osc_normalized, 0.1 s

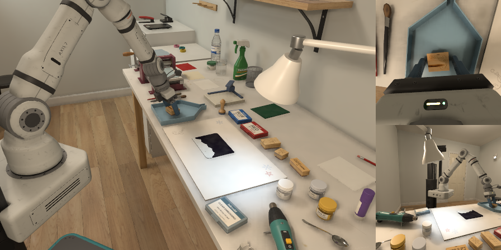R 621 -167 22, 31 -19 -93, -53 -85 0, 70. Camera -380 -691 583, 79 36 -49, 41 -91 0

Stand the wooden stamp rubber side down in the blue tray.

[-0.003, 0.001, 0.013, 0.000, 0.000, 0.000, -0.26]
